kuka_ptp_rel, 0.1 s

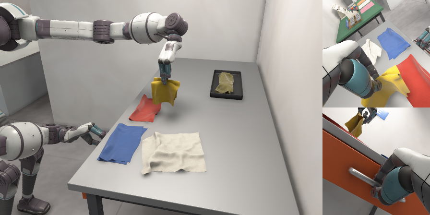R joints 85 43 -104 114 -46 -82 112, 705 -90 769, 81 2 -58, 58 1 81, 0, tips 22 52 151, 29 68 153, 6 67 152. L joints 114 20 -66 44 105 -86 -66, 938 102 1024, 0 0 -100, -1 100 0, 0, tips 22 -50 152, 24 -70 154, 9 -56 79. Torso joints 405. Base. Camera 1188 -982 1435, -22 87 -44, 97 24 0

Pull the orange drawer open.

R: PTP_REL {A1 -0.13, A2 -0.07, A3 0.02, A4 -0.34, A5 -0.12, A6 0.15, A7 0.20}
